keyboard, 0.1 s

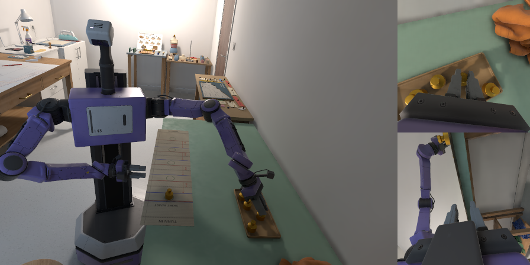R -192 713 940, 100 0 7, 0 100 0, 30. L 325 664 699, 53 80 -29, -47 0 -88, 17. Base. Camera 715, 5 45 89, 99 -11 0

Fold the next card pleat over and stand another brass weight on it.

L> a2 r12 w1 x17
